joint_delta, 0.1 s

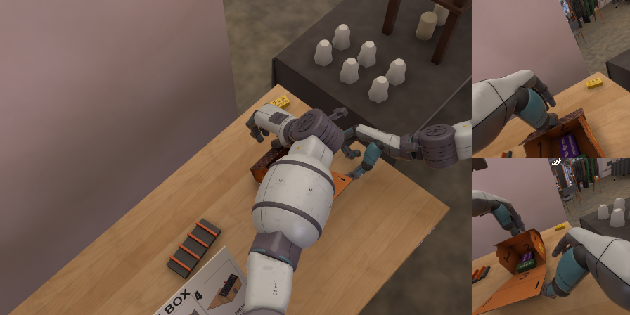R joints 128 95 -111 129 21 -26 132, 662 -381 44, 47 66 -58, 81 -58 -1, 49, tips 21 11 153, 21 105 155, 9 54 93. L joints 130 -3 -92 78 47 -73 77, 836 -327 115, 19 -4 -98, -96 19 -20, 16, tips 21 -39 153, 30 -76 154, 6 -76 155. Torso joints 277. Base. Camera 478 259 1192, 32 -40 -86, -85 -51 -8

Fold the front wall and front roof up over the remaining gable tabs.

R502486533490568487452501t500500500i500500500m500500500 L500500500499500500500499t500500500i500499500 B500500500
